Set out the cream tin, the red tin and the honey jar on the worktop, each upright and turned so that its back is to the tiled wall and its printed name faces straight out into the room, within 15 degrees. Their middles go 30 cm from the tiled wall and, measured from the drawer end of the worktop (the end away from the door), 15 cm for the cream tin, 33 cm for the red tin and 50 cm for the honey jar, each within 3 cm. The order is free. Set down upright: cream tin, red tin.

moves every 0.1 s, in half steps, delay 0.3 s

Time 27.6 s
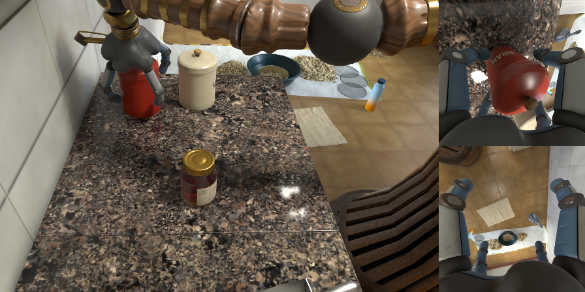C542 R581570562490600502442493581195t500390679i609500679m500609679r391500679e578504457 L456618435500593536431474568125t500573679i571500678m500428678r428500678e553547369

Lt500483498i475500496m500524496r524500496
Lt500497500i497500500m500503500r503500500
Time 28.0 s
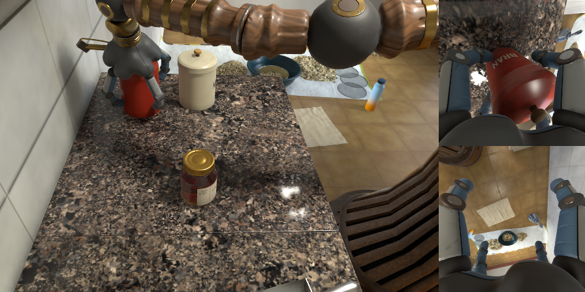C542 R581570562490600502442493581195t500390679i609500679m500609679r391500679e578504457 L456620436500593536431474568104t500563679i560500678m500440678r440500678e553548370

Lt500473493i463500489m500536489r536500489
Lt500465488i452500481m500548481r547500481
Lt500467489
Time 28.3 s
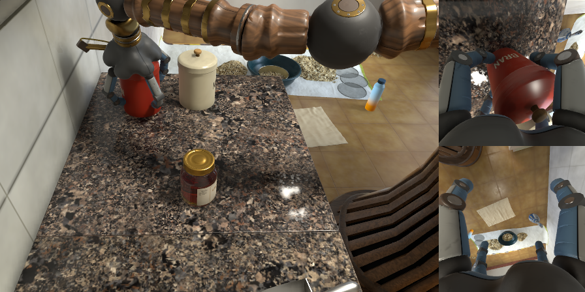C542 R581570562490600502442493581195t500390679i609500679m500609679r391500679e578504457 L456620436500593536431474568105t500563679i562500679m500439679r439500679e553548370

hold
hold
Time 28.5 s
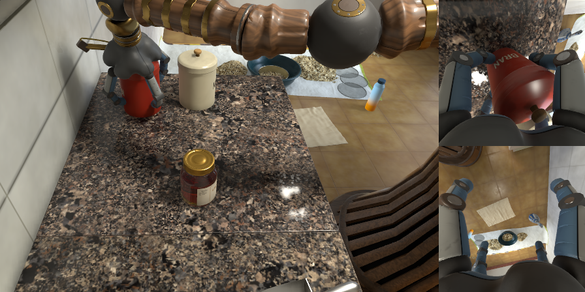C542 R581570562490600502442493581195t500390679i609500679m500609679r391500679e578504457 L456620436500593536431474568099t500560678i558500678m500442678r442500678e553548370

hold
hold
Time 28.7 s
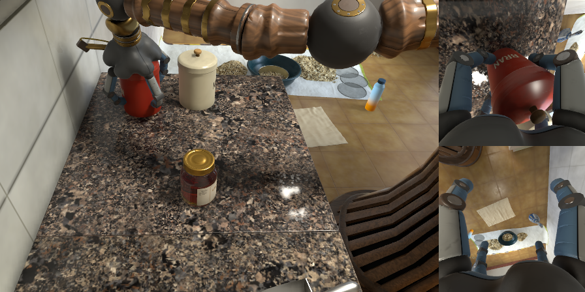C542 R581570562490600502442493581195t500390679i609500679m500609679r391500679e578504457 L456620436500593536431474568098t500560678i558500678m500442678r443499678e553548370

L506498498
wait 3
L506482498500498500500
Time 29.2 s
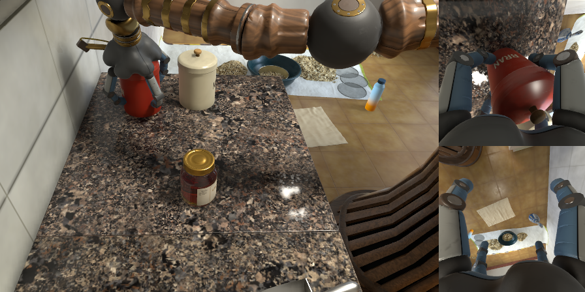C542 R581570562490600502442493581195t500390679i609500679m500609679r391500679e578504457 L456620435500593536431474568098t500560678i558500678m500442678r443499678e553548369

L506468496500494500500
L508460492500486500500i454499481r545503482
